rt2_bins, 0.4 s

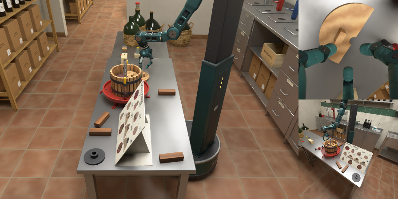R 428 150 107, 14 14 -98, 70 69 19, 44, tips 0 -31 153, 26 15 153, -26 15 153. Base. Camera -793 1388 982, 56 -61 -57, -72 -69 2

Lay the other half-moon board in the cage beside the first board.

0 129 128 90 126 128 130 179 128 128 128 128 128 128 128 128 128 128 128 128
